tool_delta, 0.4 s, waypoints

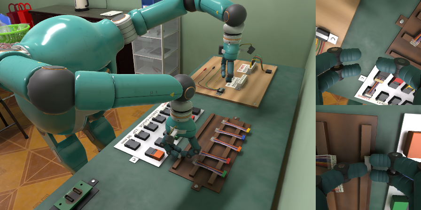R 47 520 524, -1 100 -1, -90 0 44, 2, tips 0 -10 128, 12 9 130, -12 9 130. L 248 408 809, 0 100 -1, -13 -1 -99, 18, tips 0 18 129, 12 -17 131, -12 -17 131. Base. Camera 532, -2 54 84, 100 4 0

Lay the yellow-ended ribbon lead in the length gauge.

R504554490500500501498t500501499i500498499m500499499 L509569531500500523499i500500500m500500500 B500501500
